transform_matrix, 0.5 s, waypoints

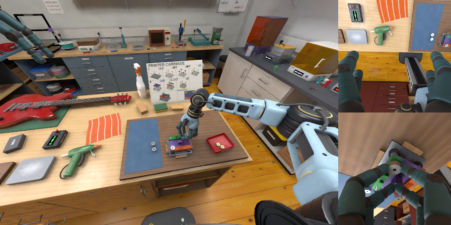R 439 -147 952, -14 24 -96, -87 -50 0, 14, tips 19 -15 131, 19 15 131, -19 6 127, -19 -5 127. L 476 304 1351, 0 0 -100, 0 -100 0, 112, tips 19 66 131, 19 -66 131, -19 -66 131, -19 66 131. Base. Head -10 45. Camera 134 -13 1447, 69 -12 -71, -17 -98 0
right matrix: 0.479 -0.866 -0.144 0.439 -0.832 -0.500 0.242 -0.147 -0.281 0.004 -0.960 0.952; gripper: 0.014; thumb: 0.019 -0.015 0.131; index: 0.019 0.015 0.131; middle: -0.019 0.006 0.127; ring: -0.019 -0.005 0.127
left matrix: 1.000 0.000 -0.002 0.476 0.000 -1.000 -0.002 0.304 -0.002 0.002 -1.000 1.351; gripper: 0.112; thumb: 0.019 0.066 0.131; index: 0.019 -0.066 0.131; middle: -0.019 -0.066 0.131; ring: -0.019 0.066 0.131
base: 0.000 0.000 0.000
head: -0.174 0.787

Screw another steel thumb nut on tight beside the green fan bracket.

right matrix: -0.677 -0.705 0.210 0.458 -0.675 0.709 0.204 -0.151 -0.292 -0.004 -0.956 0.951; gripper: 0.000; thumb: 0.019 -0.002 0.126; index: 0.019 -0.006 0.122; middle: -0.019 -0.004 0.122; ring: -0.019 0.005 0.122
left matrix: 1.000 0.000 -0.001 0.476 0.000 -1.000 -0.001 0.303 -0.001 0.001 -1.000 1.351
